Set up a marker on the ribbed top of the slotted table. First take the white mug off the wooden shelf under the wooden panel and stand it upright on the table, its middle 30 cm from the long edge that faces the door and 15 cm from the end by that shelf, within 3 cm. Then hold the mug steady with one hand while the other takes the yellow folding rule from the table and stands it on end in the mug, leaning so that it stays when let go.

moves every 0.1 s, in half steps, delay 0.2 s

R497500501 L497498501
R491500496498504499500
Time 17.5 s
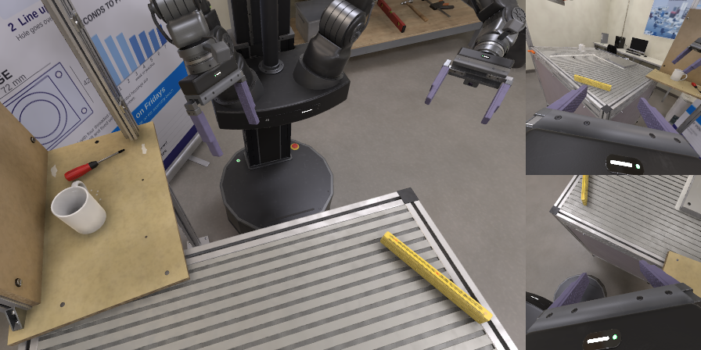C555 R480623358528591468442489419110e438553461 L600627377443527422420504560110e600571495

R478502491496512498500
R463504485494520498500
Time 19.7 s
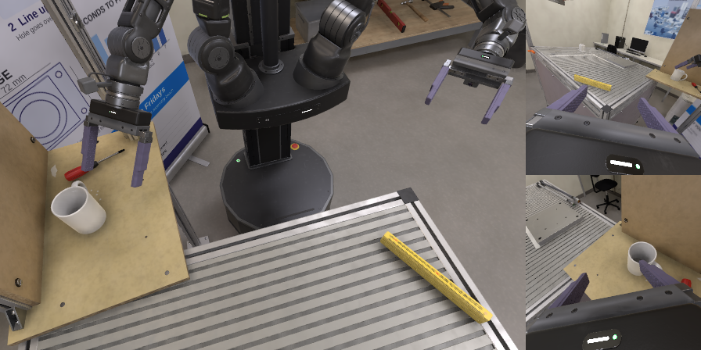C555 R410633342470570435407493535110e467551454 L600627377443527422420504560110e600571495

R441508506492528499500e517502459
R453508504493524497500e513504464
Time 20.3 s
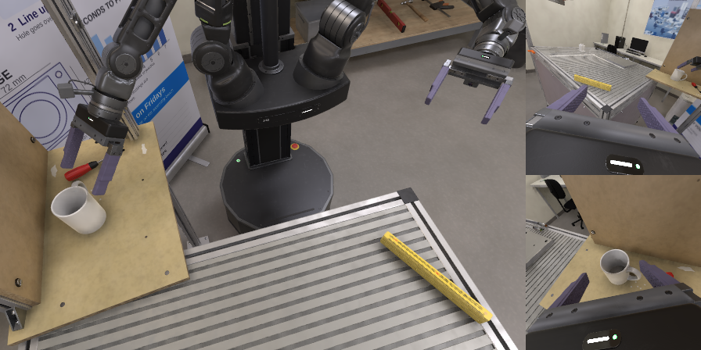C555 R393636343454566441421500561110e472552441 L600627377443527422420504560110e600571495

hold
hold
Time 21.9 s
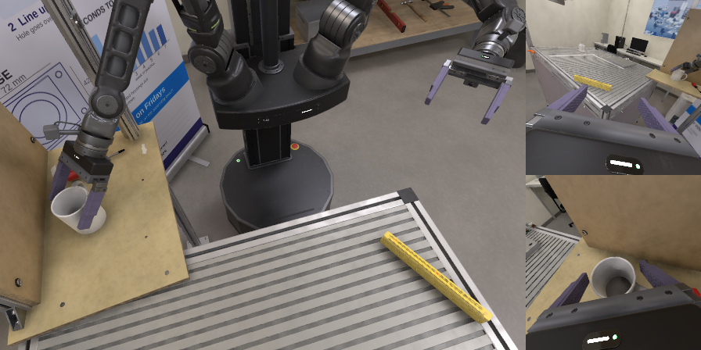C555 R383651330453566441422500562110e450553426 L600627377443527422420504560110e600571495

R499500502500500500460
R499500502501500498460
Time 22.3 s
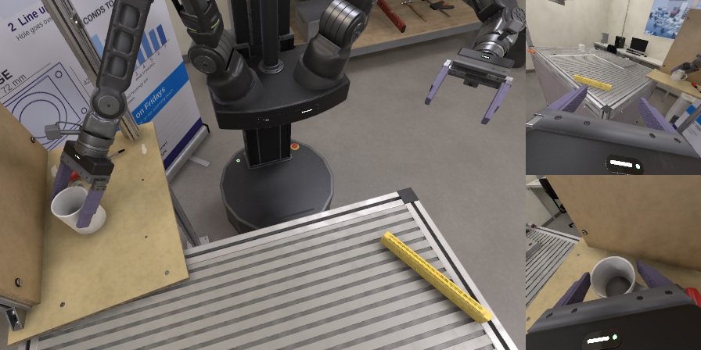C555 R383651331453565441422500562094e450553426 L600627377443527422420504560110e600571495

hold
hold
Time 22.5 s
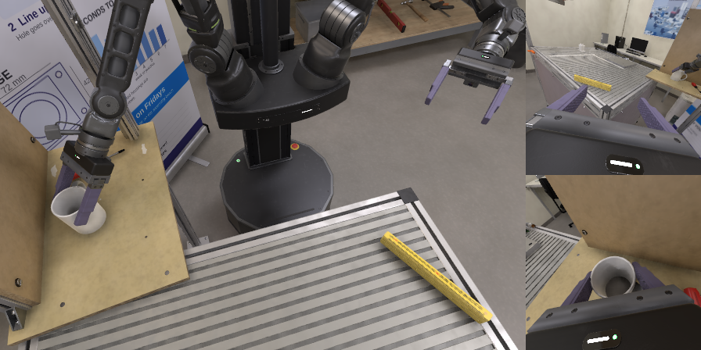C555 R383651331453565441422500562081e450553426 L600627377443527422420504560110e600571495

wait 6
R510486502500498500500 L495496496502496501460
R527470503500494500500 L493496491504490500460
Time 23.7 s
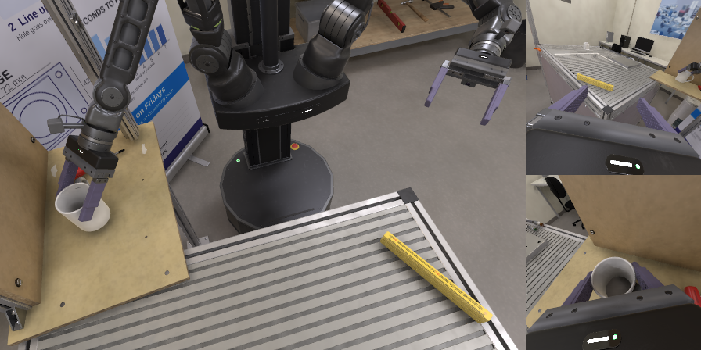C555 R389646331456565438419500558080e456552430 L599627374449529419416502554102e597568495

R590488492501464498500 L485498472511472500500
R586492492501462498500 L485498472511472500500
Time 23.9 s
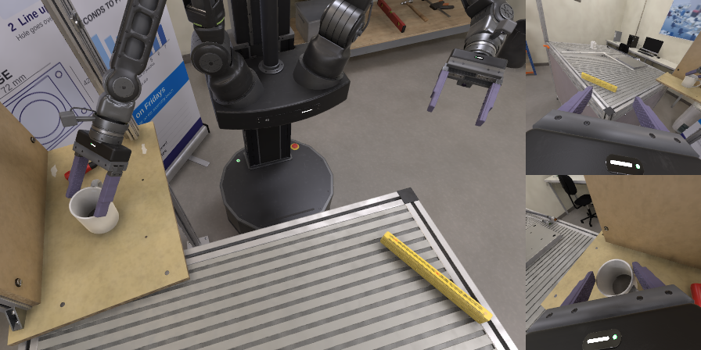C555 R396643331460565436415500553082e459551436 L598627372454531417413500549089e594567496

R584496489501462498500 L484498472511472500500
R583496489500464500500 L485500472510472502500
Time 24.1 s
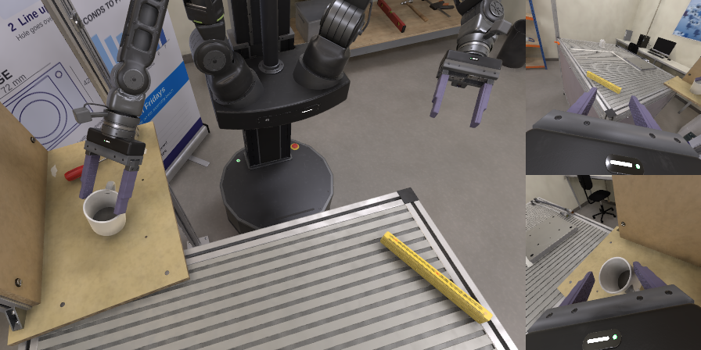C555 R409641330471565430408500538085e457550442 L596627368464535413407497537066e592566498

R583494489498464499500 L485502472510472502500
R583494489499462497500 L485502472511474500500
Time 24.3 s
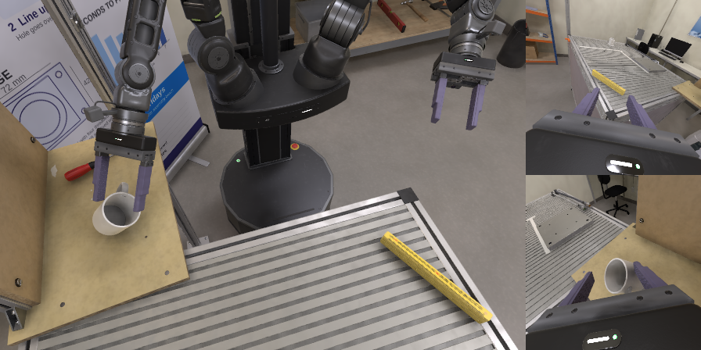C555 R418641329481566427403500525086e452550446 L595627365473539412404496527060e590565499

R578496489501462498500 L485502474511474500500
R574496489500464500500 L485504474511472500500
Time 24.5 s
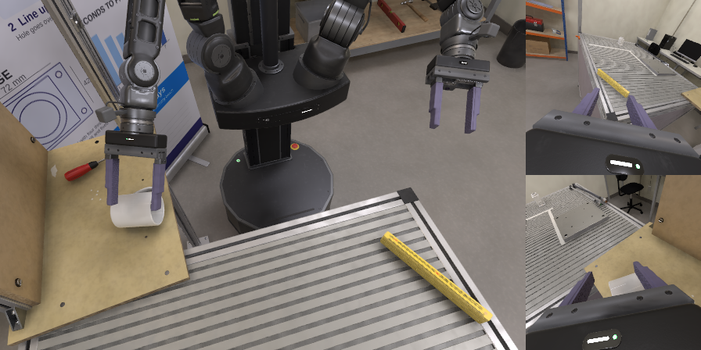C555 R428640327491565425401500511084e447550449 L593627362482542411402494517060e589564498

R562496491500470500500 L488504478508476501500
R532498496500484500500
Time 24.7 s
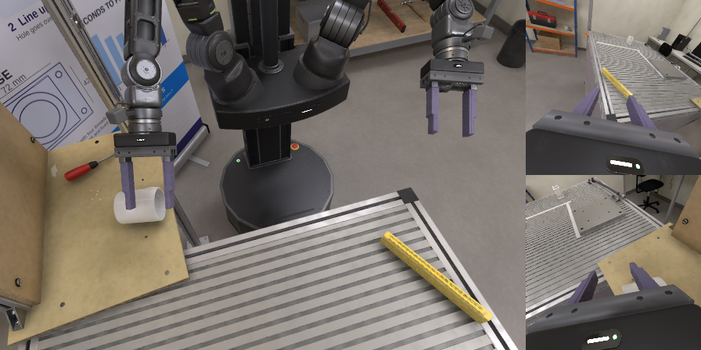C555 R436640326502566424400500497066e442551449 L592627359491546411400493507060e587562496

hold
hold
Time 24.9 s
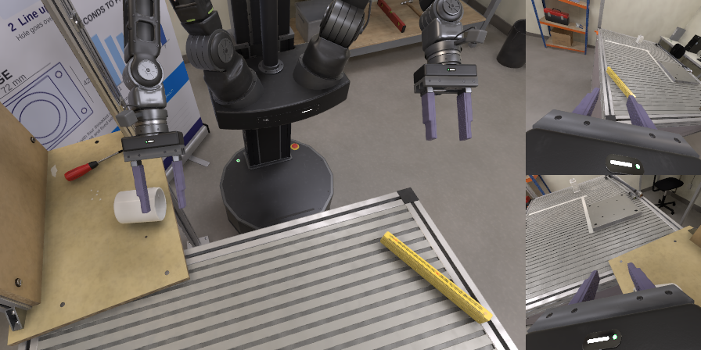C555 R443640325511566425401500485063e439552449 L590628356499549413400493497060e585560493

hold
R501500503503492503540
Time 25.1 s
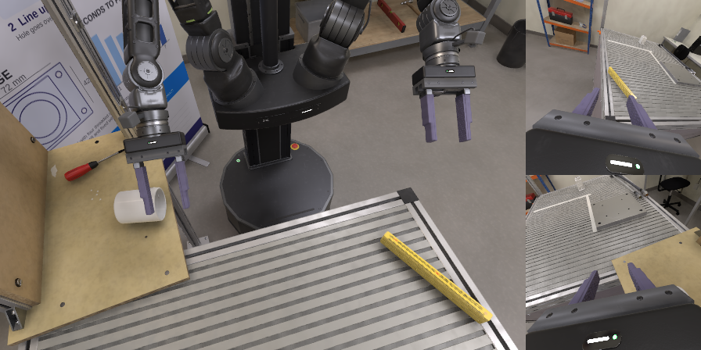C555 R444640325512566426401499483063e438552448 L590628356500549413400493496060e585560492

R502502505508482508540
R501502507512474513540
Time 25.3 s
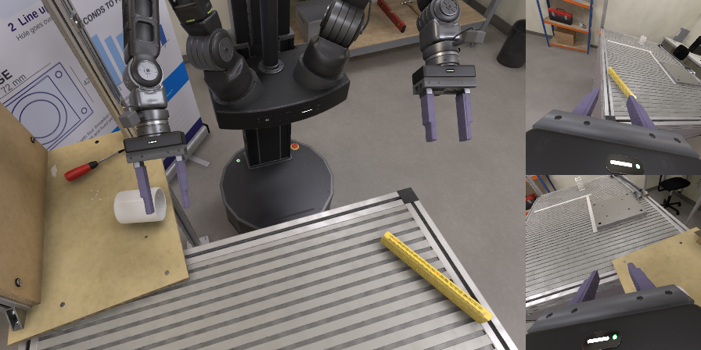C555 R444640325512566426401500483063e438552448 L590628356500549413400493496060e585560492

R502502510515466517540
R502504510516462519540
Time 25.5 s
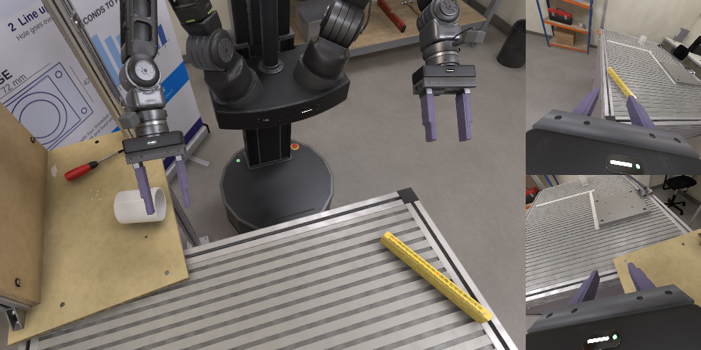C555 R445640325515568428403497477063e438552448 L590628356500549413400493496060e585560492

R502506512517460522537
R499504513515460526500
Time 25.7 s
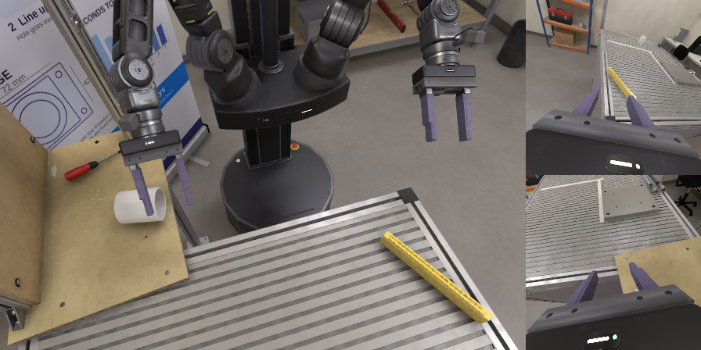C555 R445640326518571432405494468069e438552446 L590628356500549413400493496060e585560492

R499504513515460528500
R497504514516460528500
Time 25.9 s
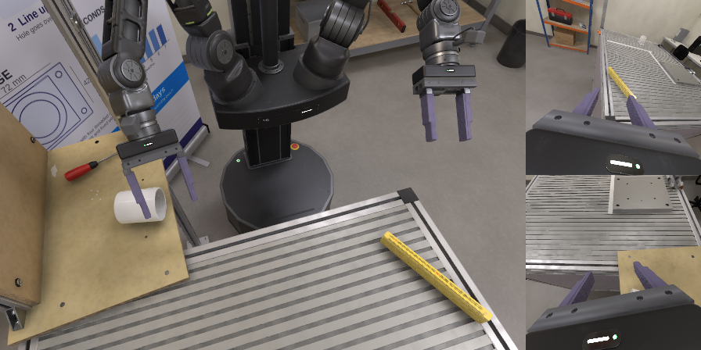C555 R445641327523579442414488450091e437552443 L590628356500549413400493496060e585560492

R495506513516462528500
R493506512515464532500
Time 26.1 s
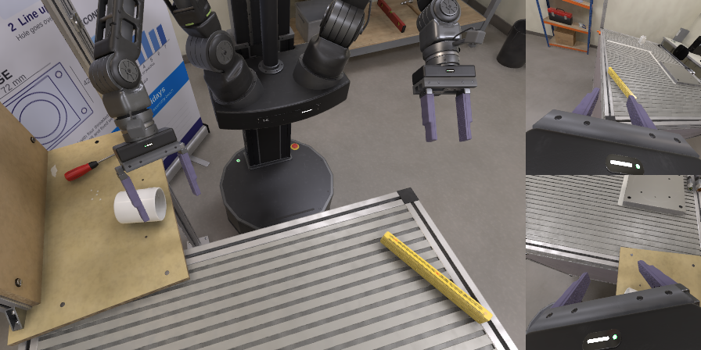C555 R445641328522584450425482437109e436553441 L590628356500549413400493496060e585560492

R491504511514464534500
R488504513514466534500
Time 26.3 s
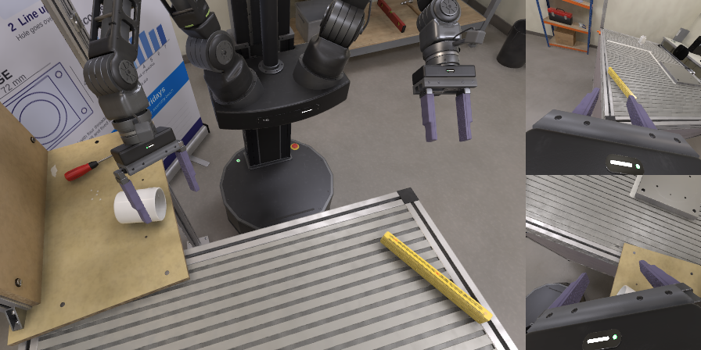C555 R445642330519589459437479425110e434553438 L590628356500549413400493496060e585560492

R488506513515468537500
R487506512514470538500
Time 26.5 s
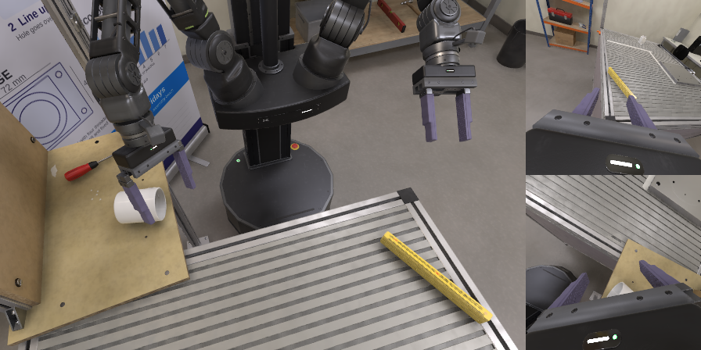C555 R444643331513593466452476416110e433554435 L590628356500549413400493496060e585560492

R484504513516474539500
R482504512517476542500
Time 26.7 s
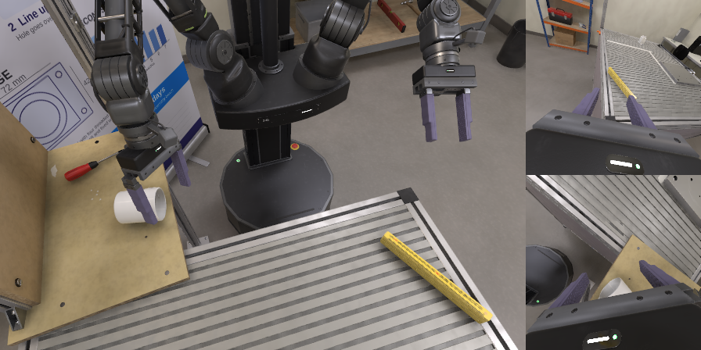C555 R442644332504596473466475409110e432555432 L590628356500549413400493496060e585560492

R480504511517478542500
R479504513519480543500
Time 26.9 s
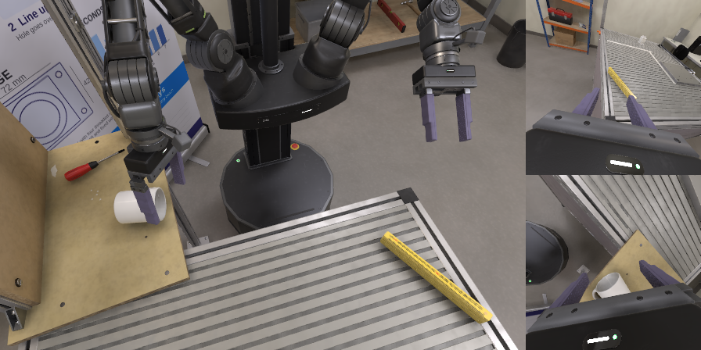C555 R441644333495597477476476406110e430556428 L590628356500549413400493496060e585560492

R479502513519484543500
R484502508516488535500
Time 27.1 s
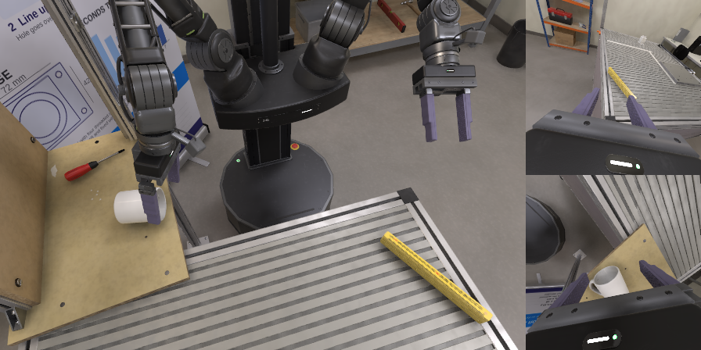C555 R439645334482597482489480403110e429558424 L590628356500549413400493496060e585560492

R488502508513494525500e510512465
R488504508511496520500e527500477
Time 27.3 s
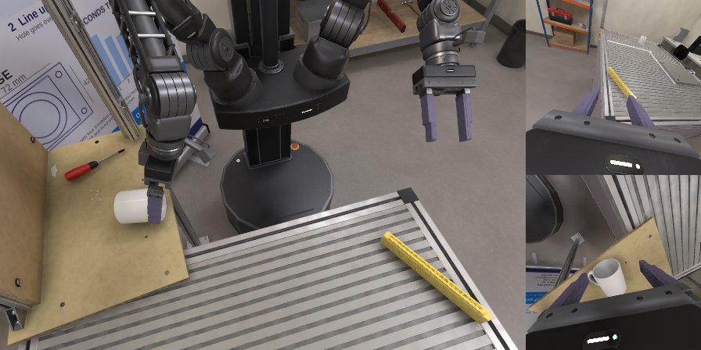C555 R437645335467594488498486401110e429560419 L590628356500549413400493496060e585560492

R491502507511496520500e544492483
R492502510512496518500e554490485
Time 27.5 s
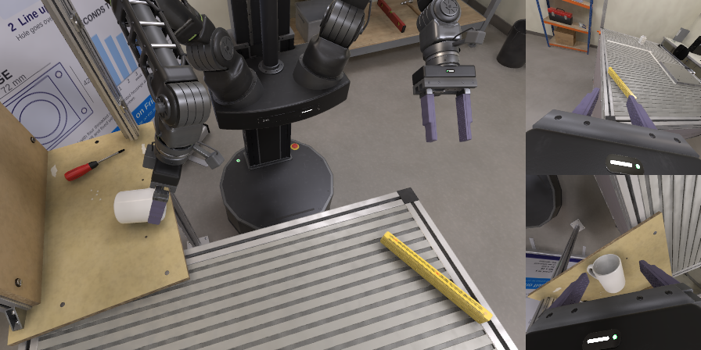C555 R435646336455589493504493400110e430562415 L590628356500549413400493496060e585560492

R490500509512498518500e558490489
R489498506510498517500e561494488
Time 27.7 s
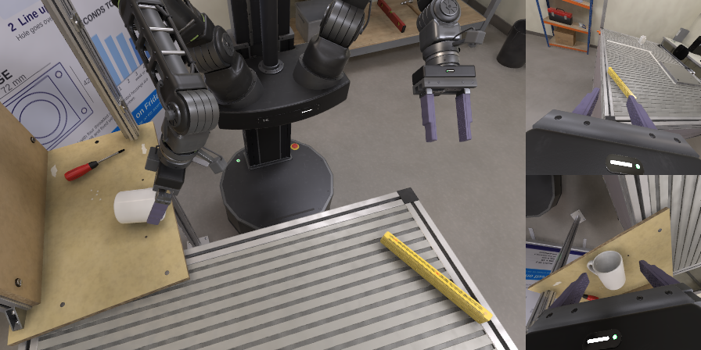C555 R433646337449586496506498400110e434561412 L590628356500549413400493496060e585560492

R489496506510498517500e561496488
R488496508510500517500e559500488
